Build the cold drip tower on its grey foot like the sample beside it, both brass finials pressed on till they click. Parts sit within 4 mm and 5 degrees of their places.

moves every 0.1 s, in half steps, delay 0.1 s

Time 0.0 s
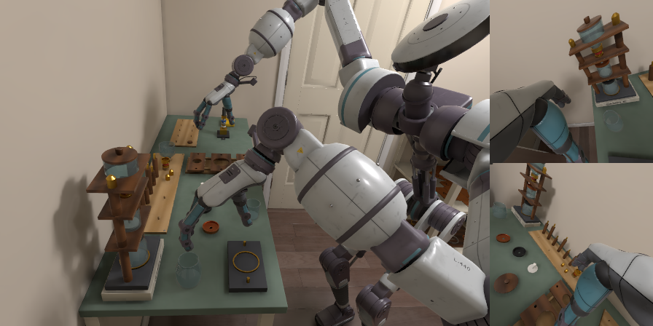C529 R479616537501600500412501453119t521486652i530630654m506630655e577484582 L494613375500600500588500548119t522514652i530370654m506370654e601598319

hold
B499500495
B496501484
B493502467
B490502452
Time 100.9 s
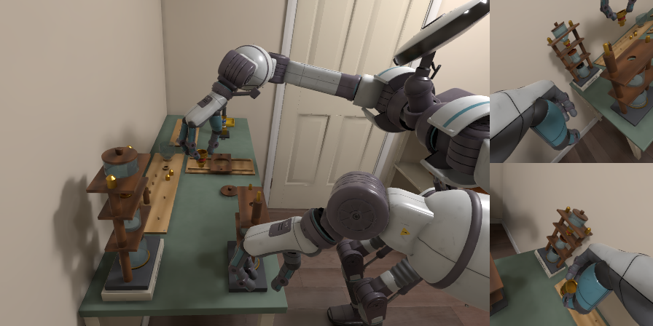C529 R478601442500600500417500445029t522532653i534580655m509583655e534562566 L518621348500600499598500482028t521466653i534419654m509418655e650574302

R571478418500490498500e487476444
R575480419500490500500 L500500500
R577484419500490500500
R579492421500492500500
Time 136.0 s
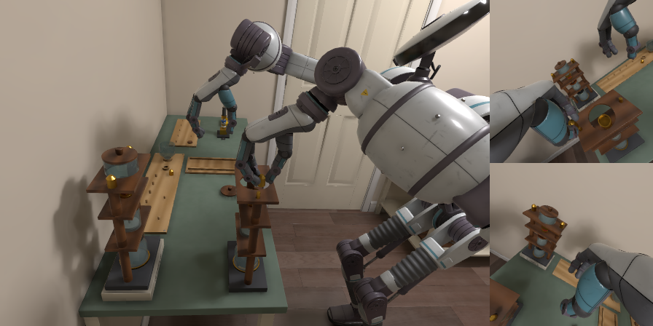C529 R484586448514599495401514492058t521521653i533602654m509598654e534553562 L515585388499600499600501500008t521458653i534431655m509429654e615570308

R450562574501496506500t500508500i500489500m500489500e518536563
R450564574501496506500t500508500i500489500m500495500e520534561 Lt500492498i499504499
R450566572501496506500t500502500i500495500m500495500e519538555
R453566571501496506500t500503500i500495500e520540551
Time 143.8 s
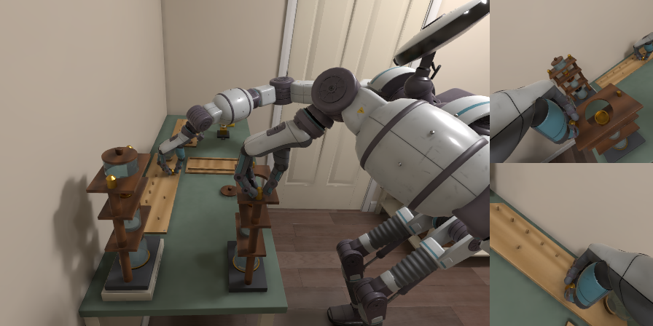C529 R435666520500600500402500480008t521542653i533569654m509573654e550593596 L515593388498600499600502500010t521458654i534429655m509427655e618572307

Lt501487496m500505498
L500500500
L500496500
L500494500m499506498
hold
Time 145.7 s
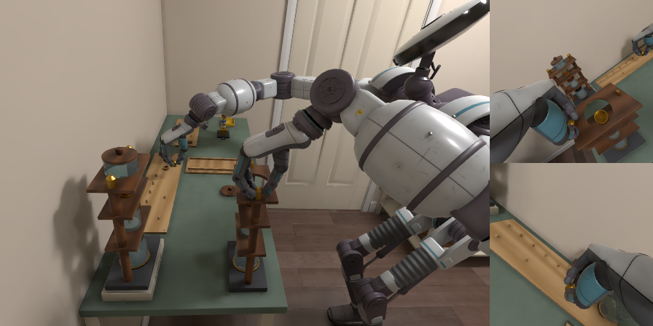C529 R440650513500600500403500478008t520542653i534568654m509573654e550586598 L515594388499600499600501500012t521459653i534427655m508425654e618572307

R553424436500488498500t500510497i499498499 L500468500
R553424436500488498500 L500452500t500503500i500496500m500497500
R553428434500488498500e491466491 L500442498i500499500
R553428432500488500500e490464487 L502426484500504500500e496474501
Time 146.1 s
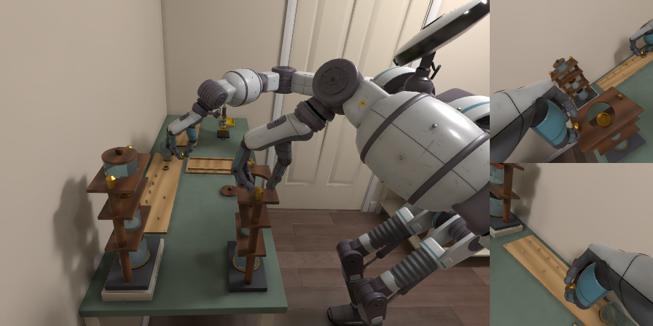C529 R451634500500600501405500470008t520542653i533569654m509573654e550580597 L515588388499600499600501500025t521465653i534419655m508419654e616571308

R555430430500488500500e488468482 L504420468500508500500
R558430429500488498500t499509498i500498500e488470482 L507432442500510500500
R558436429500486498500t499507498e483470474 L508462420500512498500
R558438427500486498500t500509498e485468476 L508492404500512498500
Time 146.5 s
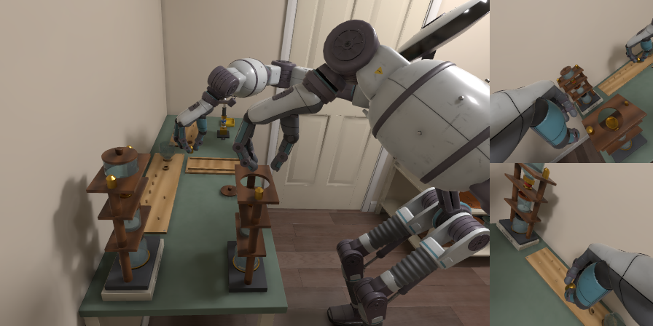C529 R462619486500600501407500462009t520542653i534569654m509573654e547573594 L515573382499600499600501495025t521465653i534419655m508419654e618566308

R558436425498486498500t500510497m499492497 L506510402498512500500
R560440425498486498500t500509497m499493497 L508530404498512500500
R560440425500486500500t500510497m499492497 L507534410500510500500
R560444425500488500500t500508498m500493497e479466457 L506538422500508498500
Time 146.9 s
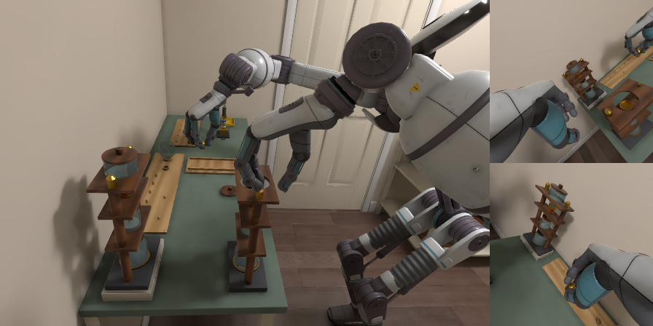C529 R475606470500600500412500453008t521542653i534569654m509573655e544567588 L517574362499600498599500487025t521465653i534419655m508419654e631568304

R562446423500488498500t499507498i500499499m500494497e480466455 L504538436498506500500
R560448423500488498500e480462451 L503534458
R563454421500488500500 L503526476
R565456420498490500500 L501514490
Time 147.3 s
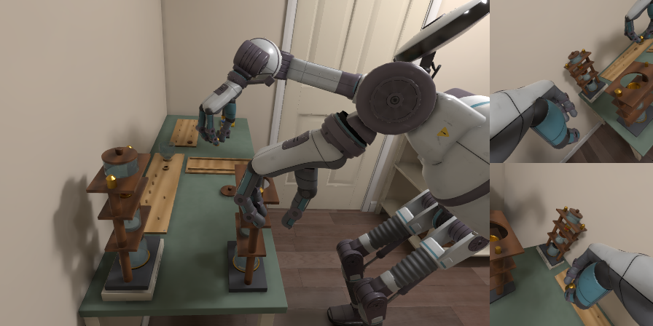C529 R487595455500600501416500445009t521542653i534569654m509573654e539560579 L518581348500600498598500482025t521465653i534419655m508419654e640570303

R567462420498490500500
R565464418500492500500e482468437
R567472418500492498500e483468431
R562484423e484476433
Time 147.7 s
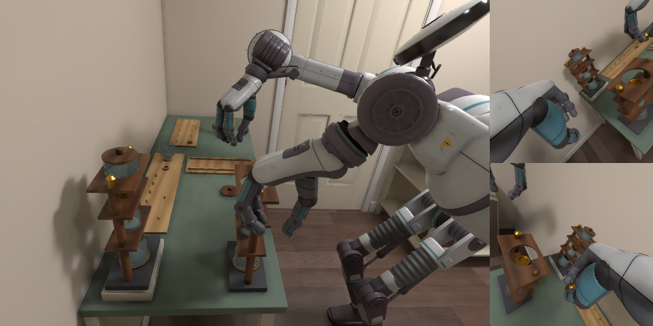C529 R501586438500600500420500440009t521542653i534569654m509573654e535554567 L518583347500600498598500482025t521465653i534419655m508419654e642570302

R553490432498498500500e488480440 L500498500
R538502452
R524506473
R510508487
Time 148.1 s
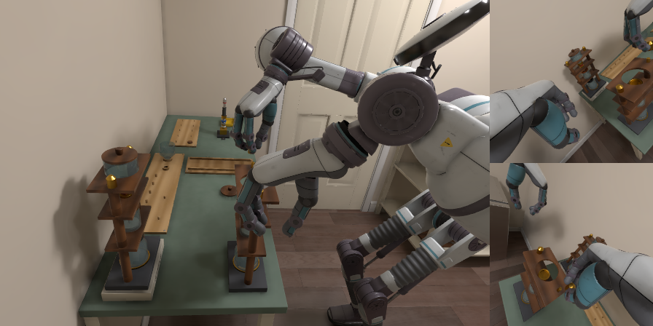C529 R512584423500600500422500438009t521542653i534569654m509573654e532549555 L518583347500600498598500482025t521465653i534419655m508419654e642570302

R503506494
hold
hold
hold
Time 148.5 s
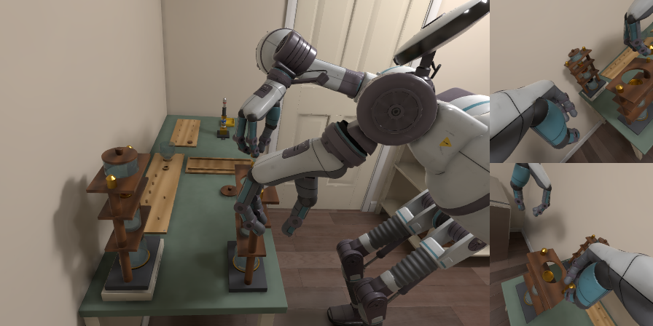C529 R513585422500600500422500438009t521542653i534569654m509573654e532550553 L518583347500600498598500482025t521465653i534419655m508419654e642570302

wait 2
R500508498502500500500
R498514498504500502500
R498516498504500502500
R498512498
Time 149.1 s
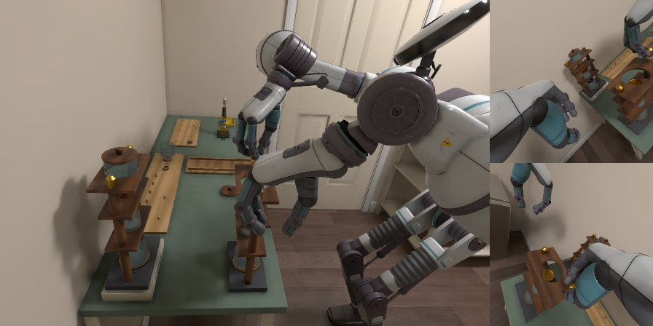C529 R513587422499600501422500438009t521542653i534569654m509573654e532550552 L518583347500600498598500482025t521465653i534419655m508419654e642570302

R500512498t500507498i499499500
R500514500
R502520500
R500524500
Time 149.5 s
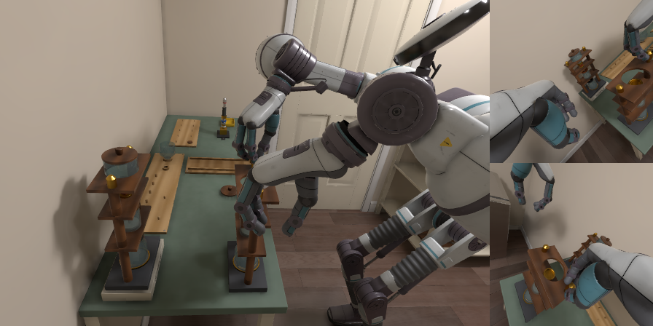C529 R513590421499600502422500438009t521542653i534569654m509573654e531552552 L518583347500600498598500482025t521465653i534419655m508419654e642570302

R500518500
R500508500
hold
hold
Rt500504499i500499500m500497499
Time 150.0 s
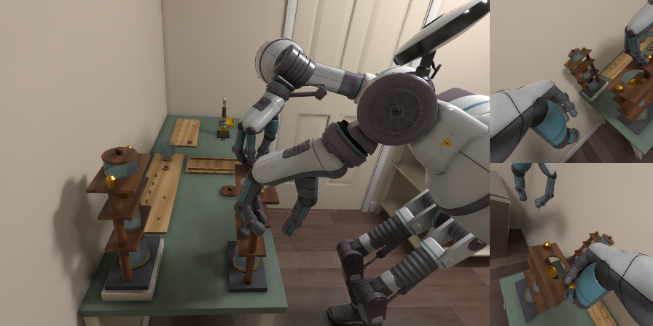C529 R513593421499600502422500438009t521542653i533569654m509573654e531554552 L518583347500600498598500482025t521465653i534419655m508419654e642570302

Rt500501500i500499500m500499500
Rt500499500i500501500m500501500
R500498500
Rt500499500i500502500m500501500
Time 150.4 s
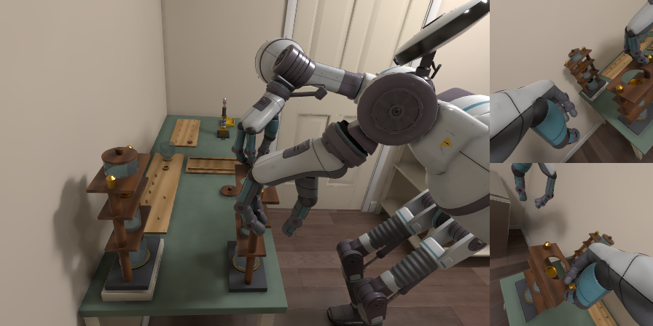C529 R513593421499600502422500438011t521540653i534570654m509574655e531554552 L518583347500600498598500482025t521465653i534419655m508419654e642570302

R502496502t500499500i500502500m500501500
R502488502t500495500i500506500m500505500e504484502
R502478502t501502500i500499500m500500499e504482502
R502474502t501506500i500496500m500499500e504482501
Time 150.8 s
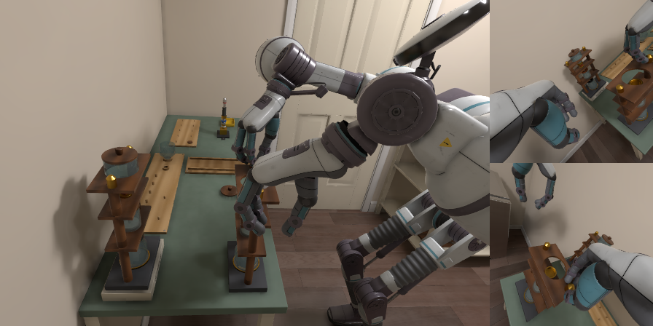C529 R513591422499600502422500438018t521537653i534574654m509578655e531553552 L518583347500600498598500482025t521465653i534419655m508419654e642570302

R500476500t501506500m500499500e502488498 Le502494500
R500490502t500505500i500495500m500501500
R498494500t500504500i500495500
R500504500t500504500
